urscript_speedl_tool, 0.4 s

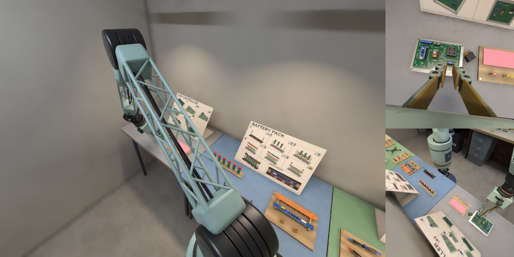R -286 787 897, 30 89 35, 76 0 -65, 18. Base. Camera 833, 0 62 79, 100 0 0

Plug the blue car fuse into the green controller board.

speedl(in_tool([0.000, 0.000, 0.000, 0.00, 0.00, 0.00]), a=5)
rq_move(207)
set_base([0.000, 0.000, 0.000])
